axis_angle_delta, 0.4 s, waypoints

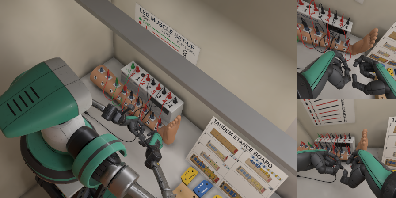R 337 -117 999, 0 71 -71, 100 -1 -1, 12, tips 18 28 106, 18 65 108, 7 44 67, -10 41 59, -22 39 53. L 335 -98 999, -1 -78 -62, -82 -35 45, 0, tips 17 -35 106, 20 -56 108, 6 -44 63, -9 -41 57, -21 -40 52. Base. Camera -264 -632 2420, 44 38 -81, 71 -70 6

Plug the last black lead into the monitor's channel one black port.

right position: -0.1 -1.4 0.4; rotation: 0.49 0.14 0.86 0.1; gripper: 1.1; thumb: 0.0 -0.1 0.0; index: 0.0 0.1 0.0; middle: 0.0 -0.1 0.7; ring: 0.0 0.0 0.6; little: 0.0 0.0 0.4
left position: 0.0 0.0 0.0; rotation: -0.61 -0.57 -0.55 0.1; gripper: 0.0; thumb: 0.1 -0.8 -0.4; index: 0.0 0.8 -0.5; middle: 0.0 -0.1 -0.1; ring: -0.1 -0.3 -0.2; little: 0.0 -0.1 -0.1
base: 0.0 0.0 0.0
